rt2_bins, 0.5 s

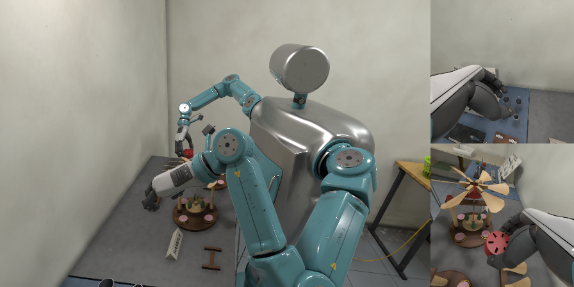R 291 -422 234, -30 22 -93, 75 65 -9, 50, tips 15 11 124, 21 77 125, 4 77 125. L 460 131 428, 11 -46 -88, -97 -24 0, 31, tips 15 -23 125, 22 -69 125, 4 -70 125. Base. Camera 498 553 784, -31 -84 -44, -95 31 7

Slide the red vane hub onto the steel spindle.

0 48 100 161 137 125 179 160 128 128 128 128 128 128 128 128 128 128 128 128 128 128 128 170 128 128 128 128 128 128 128 128 128 128 128 128
